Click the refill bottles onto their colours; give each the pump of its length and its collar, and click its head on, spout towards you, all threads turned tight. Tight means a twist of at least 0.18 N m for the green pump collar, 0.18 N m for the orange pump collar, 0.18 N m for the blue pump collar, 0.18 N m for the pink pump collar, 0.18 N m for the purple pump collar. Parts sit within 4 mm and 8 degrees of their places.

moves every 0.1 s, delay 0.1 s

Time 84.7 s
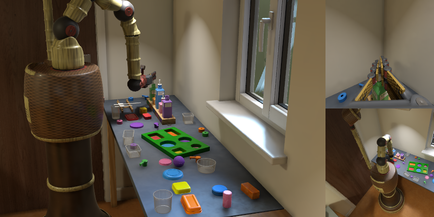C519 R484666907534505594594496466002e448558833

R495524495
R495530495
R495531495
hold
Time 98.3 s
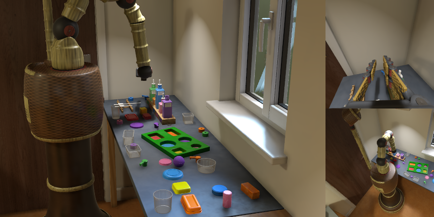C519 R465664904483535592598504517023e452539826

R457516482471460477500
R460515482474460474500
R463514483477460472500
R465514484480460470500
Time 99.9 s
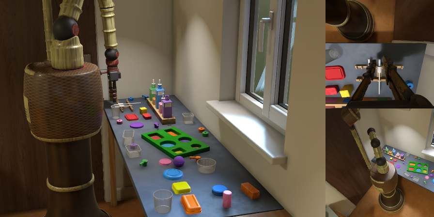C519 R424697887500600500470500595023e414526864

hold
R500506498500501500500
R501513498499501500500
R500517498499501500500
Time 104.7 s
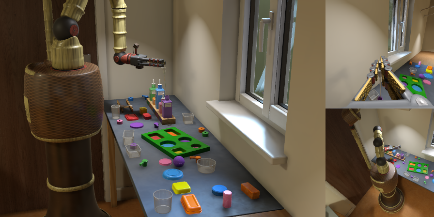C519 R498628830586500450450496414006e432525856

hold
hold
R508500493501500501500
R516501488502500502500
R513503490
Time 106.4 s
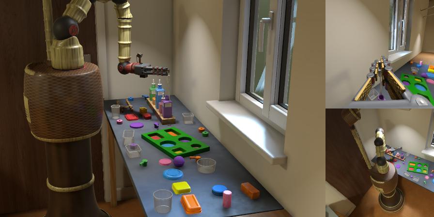C519 R503640829586496449449496414006e440538859

R499499498
R499498498
R499497498
R499496498
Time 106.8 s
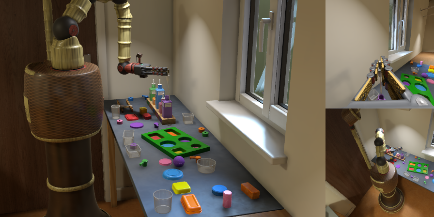C519 R503640828586496449449496414006e440538859

R499494498
hold
R499496499
hold
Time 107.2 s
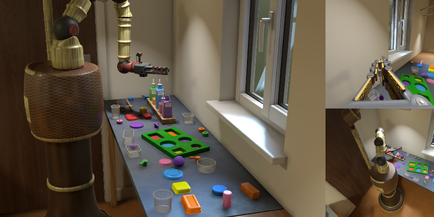C519 R503638828586497449449497414006e439536858

hold
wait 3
R498498499
hold
hold
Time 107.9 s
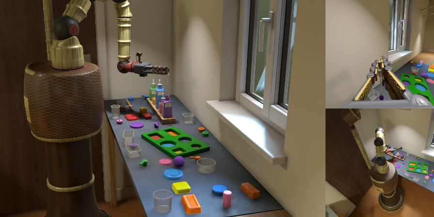C519 R503638829586497449449497414006e439536858

hold
R500493498
R501486498
R501481497501500500500
R501480496502500501500
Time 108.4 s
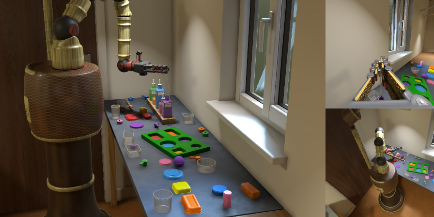C519 R503636829586497449449497414006e439534857

R500483497503501503500
R498489498504501505500
R497495498504500505500
R497499498504500505500
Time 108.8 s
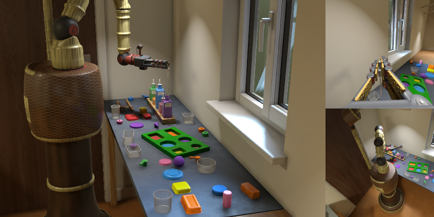C519 R503629828586502449449498414006e436524853

hold
hold
hold
R501501498
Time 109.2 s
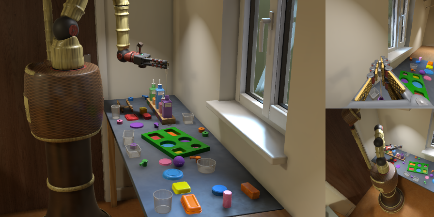C519 R503630827586508449449499414006e435520852

R501506498
R500518498
R500529498
R500534499500499500500
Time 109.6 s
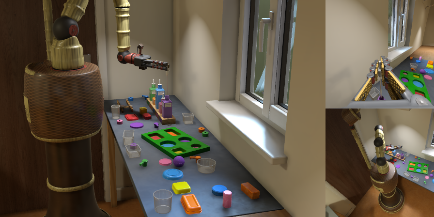C519 R503633827585508449449499414006e436524853

R499535499
R498536499
R498535498
R499529498
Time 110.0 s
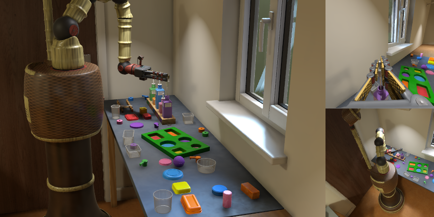C519 R503649828586507449449498414006e440540858

R500523498
R500517499
R499513499
R499511499
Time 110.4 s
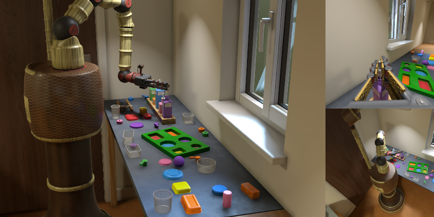C519 R504660827586508449449498414006e443551861

R499511498
R499512498
R499511498
R500506499
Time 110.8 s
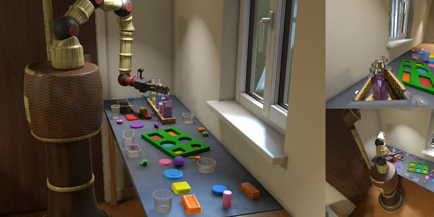C519 R503666827586508449449499414006e443556862

hold
hold
R499499498500500500515
hold
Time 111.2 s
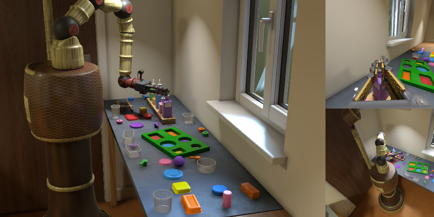C519 R503668827586508449449499414006e444558862

hold
hold
hold
hold
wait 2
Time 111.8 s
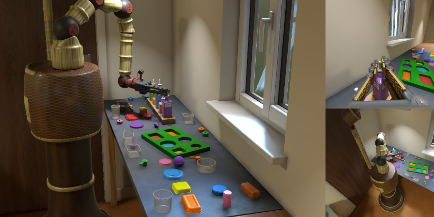C519 R503668827586508449449499414014e443558862

hold
hold
hold
hold
R499483499
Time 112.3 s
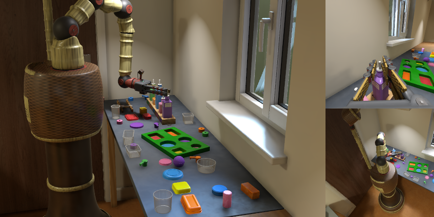C519 R503668827586508449449498414020e443558862

R495471501503502501500
R480478511515513505500
R462497521527525510500
R456507528535531512500
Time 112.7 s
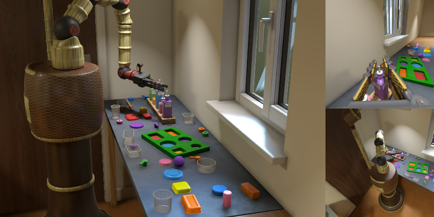C519 R498661830578520441439507421021e439546862

R457512527538533512500
R461513525539534512500
R462512524540535511500
R461511525539536510500
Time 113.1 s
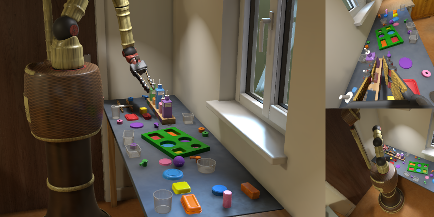C519 R479666841540565435409524467021e432524859

R459510527538537509500
R458511529537539507500
R458511531535540505500
R458511531530537501500
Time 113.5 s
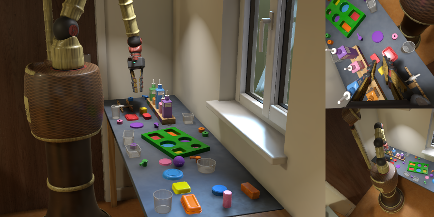C519 R461672852504595468406514531021e433510846

R458510530525535497500
R460509526520530496500
R467508522516524496500
R472508519513519495500
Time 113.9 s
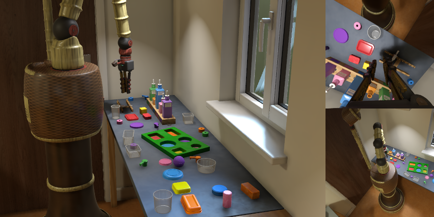C519 R444676864501600500431500573021e428506843

R474507517511518495500
R474510517510518496500
R476515515510517497500
R478519513510517498500
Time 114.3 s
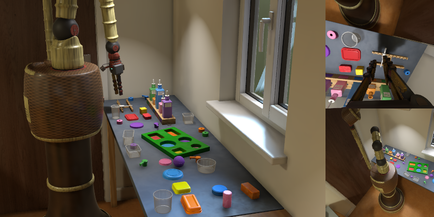C519 R433681871510599514453492588021e415511839

R480520513510517498500
R484524511507512499500
R490529507e497530512
R496522503e505521516
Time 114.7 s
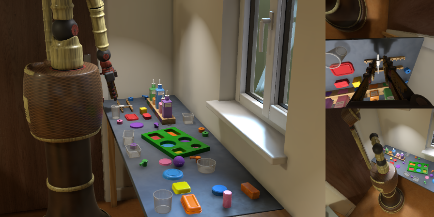C519 R426692876516596522471484594021e403523833

R498510500
hold
R498497497
hold
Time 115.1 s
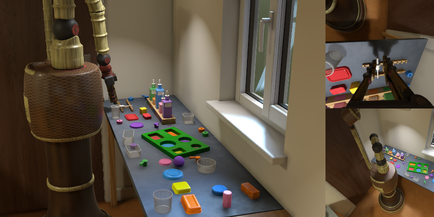C519 R425696877516596522471483594021e404528837

hold
R501499501
R501499501
R500499500
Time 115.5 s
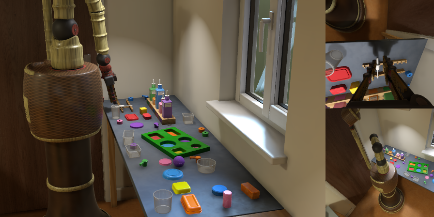C519 R425696877516596522470483594021e404529837

hold
hold
R501507498
R503515497500501500500e507515510
R502519497e510517517
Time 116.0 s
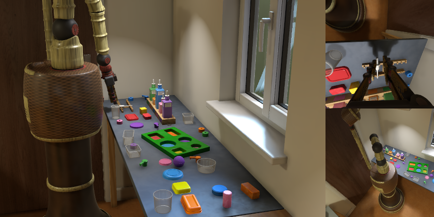C519 R426697877516596522470483594021e404530837

R501517499500501500479e510515518
R499510499e506510512
hold
hold
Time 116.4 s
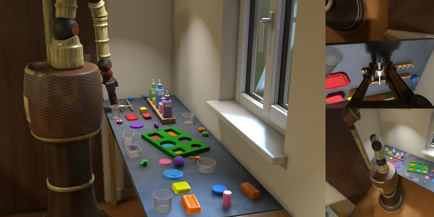C519 R426705877516596521472484595021e407536843

R499498497
hold
hold
hold
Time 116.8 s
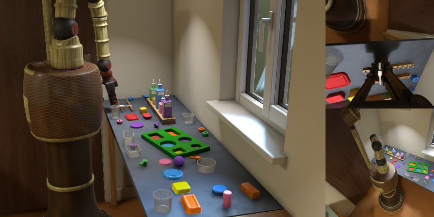C519 R426705876516596522472483595006e407536843

hold
hold
hold
hold
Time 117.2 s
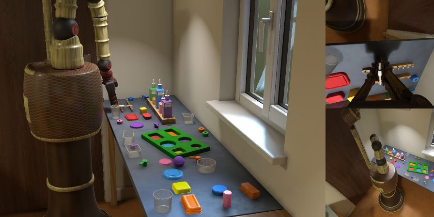C519 R426705877516596521472484595006e407536843

hold
hold
R499498498
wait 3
R501481499
R502464499502501500500
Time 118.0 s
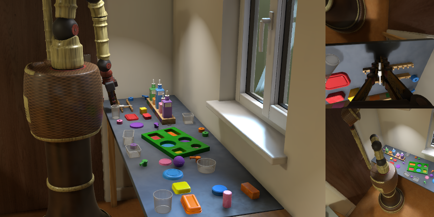C519 R426705876516596521472484595006e407535843

R507457501507510499500
R511462500512521499500
R515469502515530499500
R518475503516534499500
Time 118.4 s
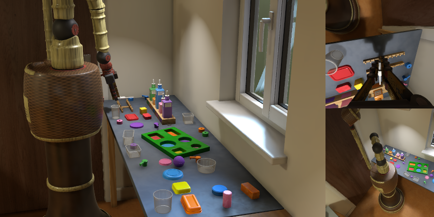C519 R429690877520594528486475596006e403524833

R521480504516536499500
R522482504517536499500
R523483504518535498500
R524483503519534497500
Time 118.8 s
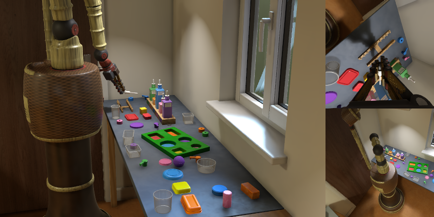C519 R437681879537586535533453582006e400521829

R524484503520534497500
R525485503520534496500
R526485504521533495500
R525486504522532495500
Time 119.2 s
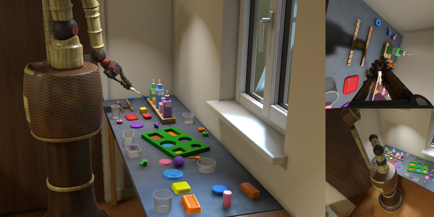C519 R448675881558574534563433540006e397524829

R525485503524531494500
R525485503524531493500
R524485502525530492500
R524486503525529491500
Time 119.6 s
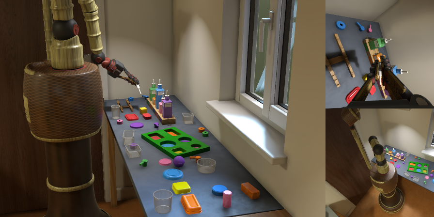C519 R459669883577559525563424485006e396530832

R523486503526528490500
R523486503526528490500
R522486502527527489500
R521486502527526488500
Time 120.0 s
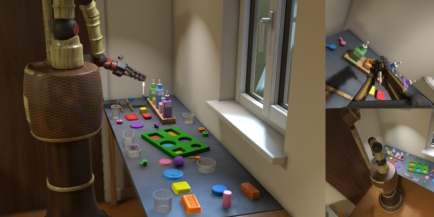C519 R470664885590542509537433435006e396539839

R520487501527525488500
R520488502527525488500
R520489502527525487500
R519490501526523487500
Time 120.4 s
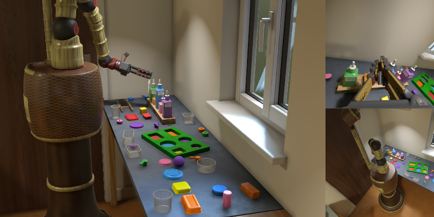C519 R479659887595527486497463407006e398549846

R515496500520518490500
R511500500514512493500
R505500499507506496500
hold
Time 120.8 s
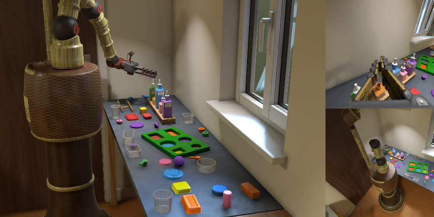C519 R486658888592521467468495406006e403559851

hold
hold
R502511499e505510512
R503525499e508517518
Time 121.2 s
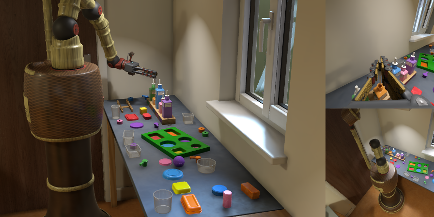C519 R486658888592520466466497406006e403559852

R502533499
R500531499
R499523498
R498517497
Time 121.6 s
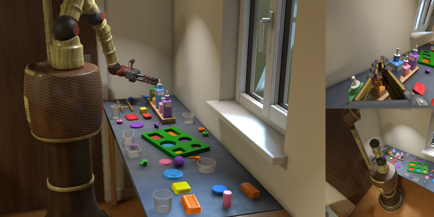C519 R487671888592520466466497406006e405568858

R499514498
R499513499501500500500
R499514499
R499514499
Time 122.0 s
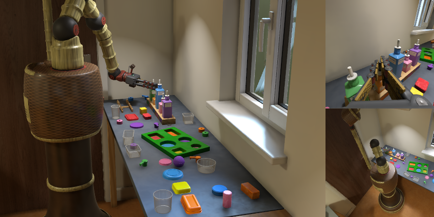C519 R487678888592520466466497406006e406575859

R498507499
R498501499
hold
hold
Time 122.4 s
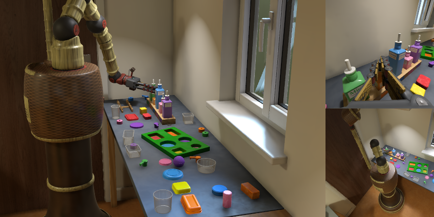C519 R487682888592520466466497406006e406578860

R498498499500500501515
hold
hold
hold
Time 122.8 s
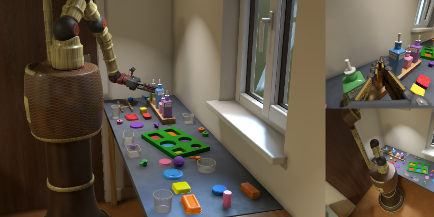C519 R487682888592520466466497406006e406578860

hold
hold
hold
hold
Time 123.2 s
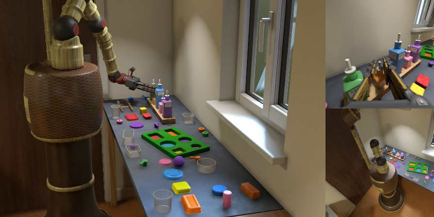C519 R487682888592521466466497406021e406578860

hold
R499481498500500499526
R499465497499498500500
R494463492492491505500
R489473483484483510500
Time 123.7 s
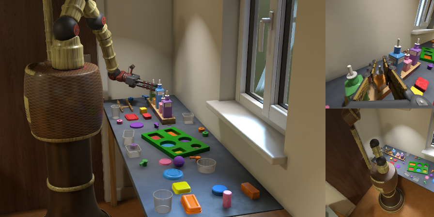C519 R487675888592520467467496406021e405571858

R485483478479478512500
R483494476477476514500
R482503475476476515500
R480508471475473518500
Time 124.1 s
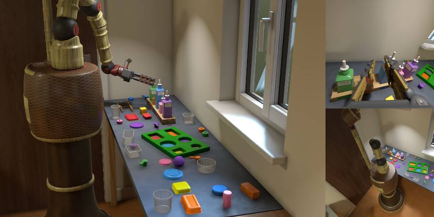C519 R481668879595530489500466406035e402552847

R476511466473470521500
R471514459472467524500
R467516453472465526500
R464517448473462527500
